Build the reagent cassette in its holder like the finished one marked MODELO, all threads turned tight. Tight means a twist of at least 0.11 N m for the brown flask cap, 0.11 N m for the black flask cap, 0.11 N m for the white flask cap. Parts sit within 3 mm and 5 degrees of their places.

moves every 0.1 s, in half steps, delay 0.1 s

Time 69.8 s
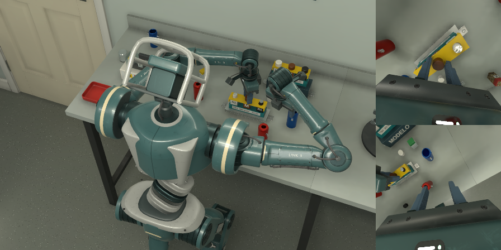C549 R573833548519596521573500431050e602817484 L546869597500600500472500596034e471816603

L500500500499386498500
L500500500499386498500
L500500500500386500500
L502500499500384500500
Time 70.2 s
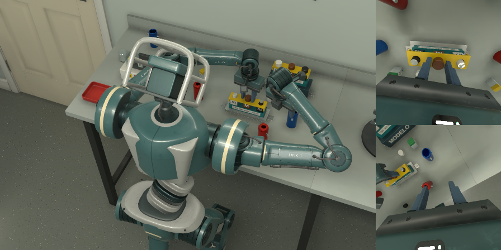C549 R573833548519596521573500431050e602817484 L546869597500600500410500544034e471815603

L500500500499384498500
L500500500501386497500e501506502
L500500500500386500500
L499500498500386500500
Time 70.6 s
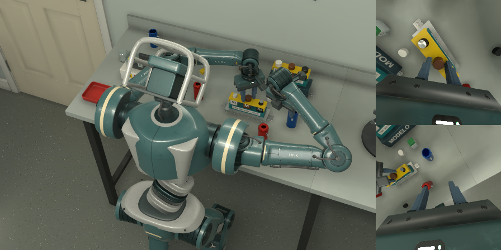C549 R573833548519596521573500431050e602817484 L546869597500600500408500460034e472816603

L500500500500384500500
L500500500499384498500
L500500500499386498500
L500500500500386500500
